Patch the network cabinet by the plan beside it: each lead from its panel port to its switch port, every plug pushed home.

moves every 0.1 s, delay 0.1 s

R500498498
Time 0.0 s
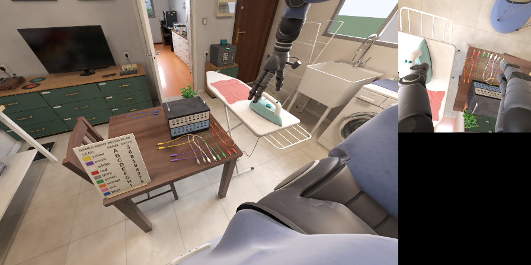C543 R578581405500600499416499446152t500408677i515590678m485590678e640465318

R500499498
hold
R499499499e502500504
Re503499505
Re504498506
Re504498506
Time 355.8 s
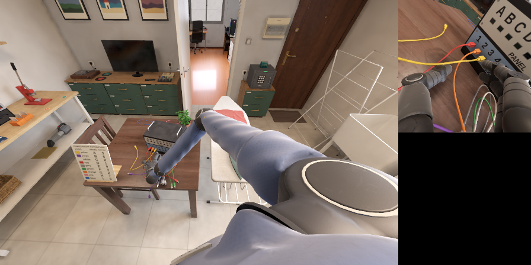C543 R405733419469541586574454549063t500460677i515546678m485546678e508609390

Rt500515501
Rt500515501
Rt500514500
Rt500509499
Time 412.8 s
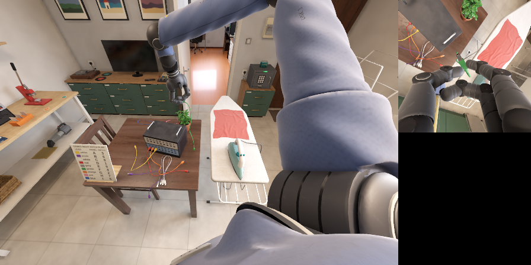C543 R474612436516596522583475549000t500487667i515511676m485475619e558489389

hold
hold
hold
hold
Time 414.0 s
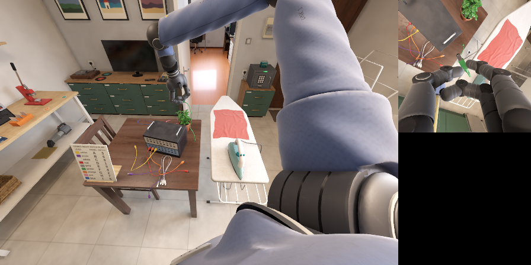C543 R474612436516596522583475549000t500487667i515511676m485475619e558489389

hold
hold
hold
hold
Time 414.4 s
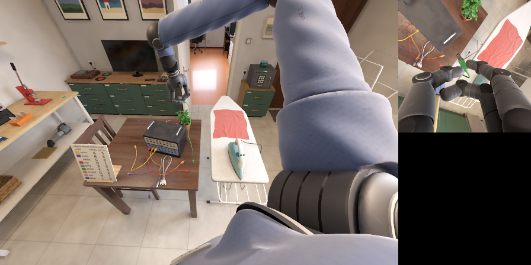C543 R474612436516596522583475549000t500487667i515511676m485475619e558489389

hold
hold
hold
hold
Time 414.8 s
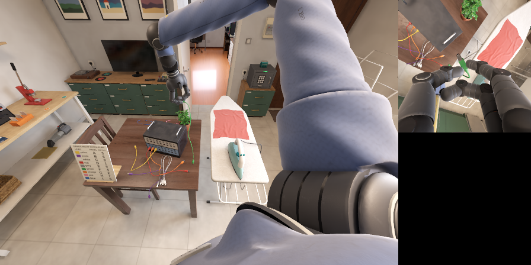C543 R474612436516596522583475549000t500487667i515511676m485475619e558489389

hold
hold
hold
hold
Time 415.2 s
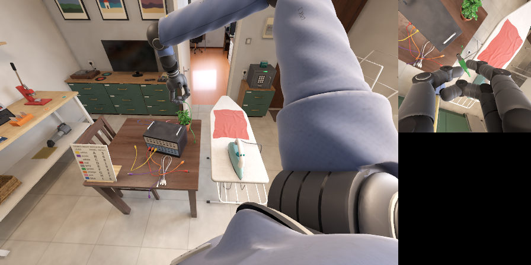C543 R474612436516596522583475549000t500487667i515511676m485475619e558489389

hold
hold
hold
hold
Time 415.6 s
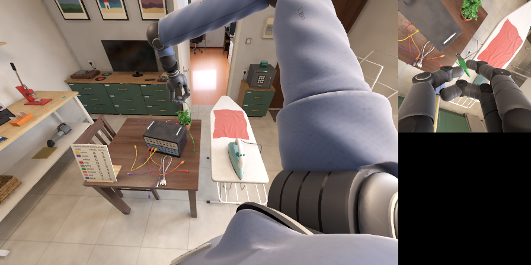C543 R474612436516596522583475549000t500487667i515511676m485475619e558489389

hold
hold
hold
hold
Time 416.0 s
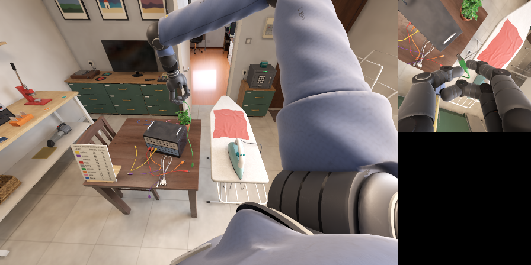C543 R474612436516596522583475549000t500487667i515511676m485475619e558489389

hold
hold
hold
hold
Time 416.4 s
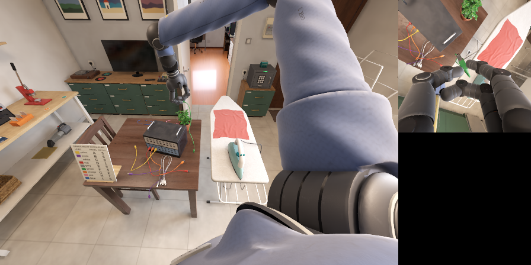C543 R474612436516596522583475549000t500487667i515511676m485475619e558489389

hold
hold
hold
hold
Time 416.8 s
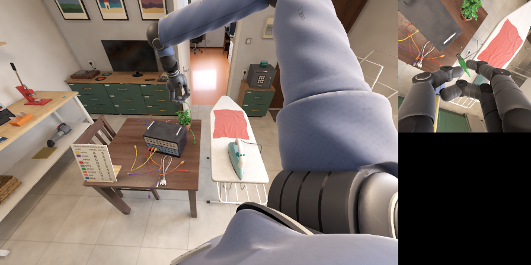C543 R474612436516596522583475549000t500487667i515511676m485475619e558489389

hold
hold
hold
hold
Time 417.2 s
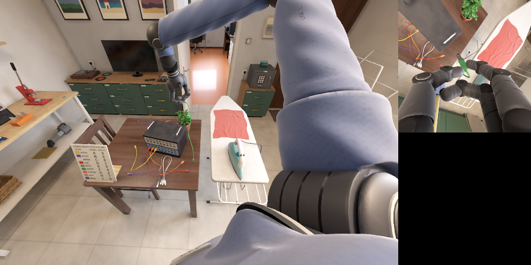C543 R474612436516596522583475549000t500487667i515511676m485475619e558489389

hold
hold
hold
hold
